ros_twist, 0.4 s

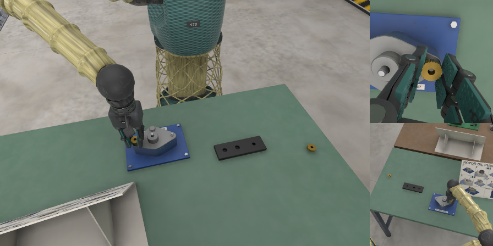R 744 -260 83, 1 0 -100, -12 -99 0, 24. Camera 1170 -133 664, -63 5 -78, 11 99 -2

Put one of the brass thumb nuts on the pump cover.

twist: {linear: {x: -0.003, y: -0.003, z: 0.000}, angular: {x: 0.03, y: 0.00, z: -1.98}}
gripper: {position: 0.018}
